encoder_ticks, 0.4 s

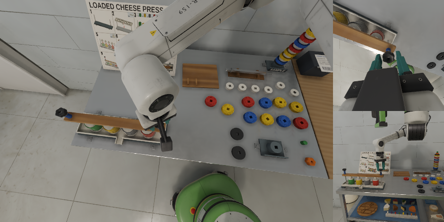R joints 31 94 -108 127 -97 73 -87, 606 150 182, 0 0 -100, 6 -100 0, 43. Torso joints 488. Base. Head -24 69. Camera 493 172 583, 33 -15 -93, -41 -91 0
2398,3121,824,3489,939,2882,1058,43,488,0,0,2048,1775,2830

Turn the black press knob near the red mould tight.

2386,3146,806,3485,953,2855,489,22,488,0,0,2048,1775,2830
